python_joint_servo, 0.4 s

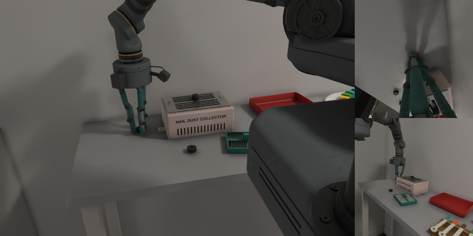R joints -17 -21 67 64 -16 58 -88, 586 338 17, 0 -1 -100, 93 36 0, 23. Torso joints 779. Camera -187 321 417, 89 -11 -44, -15 -99 -5
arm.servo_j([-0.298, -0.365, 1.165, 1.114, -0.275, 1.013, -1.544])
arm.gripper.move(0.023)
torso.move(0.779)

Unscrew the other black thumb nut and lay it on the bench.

arm.servo_j([-0.298, -0.364, 1.173, 1.108, -0.273, 1.008, -1.549])
arm.gripper.move(0.019)
